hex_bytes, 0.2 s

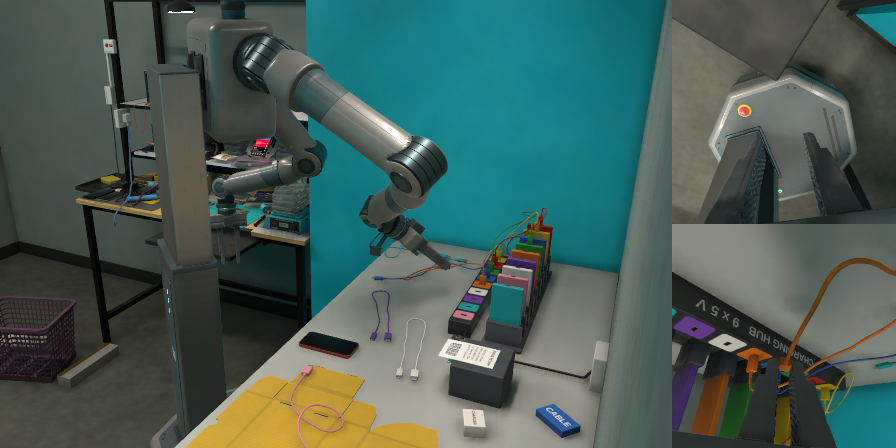R 292 688 1557, 74 65 19, -25 -1 97, 12. L -370 868 1995, 6 97 -22, 97 0 26, 40. Base. Camera 1605, 0 35 94, 100 0 0

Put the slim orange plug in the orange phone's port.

6C38026EE9DF9E0A22FF9800800800800800800AF5800800800
